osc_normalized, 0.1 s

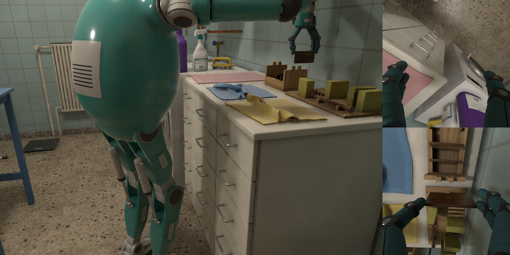R 512 -462 1037, 1 0 -100, 86 -51 1, 87, tips 0 -44 145, 12 61 147, -12 60 147. L 400 272 1031, 14 0 -99, 0 100 0, 126, tips 0 75 145, 12 -74 147, -12 -74 147. Base. Camera -716 -889 1133, 72 61 -34, 64 -77 -1

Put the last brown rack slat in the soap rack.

[0.057, 0.103, 0.001, 0.000, 0.000, 0.000, -0.15, 0.000, 0.000, 0.000, 0.000, 0.000, 0.000, 0.000, 0.000, 0.000, 0.000, 0.000, 0.000, 0.000, 0.000, 0.000, -1.00, 0.000, 0.000, 0.000, 0.000, 0.000, 0.000, 0.000, 0.000, 0.000, 0.000, 0.000, 0.000]
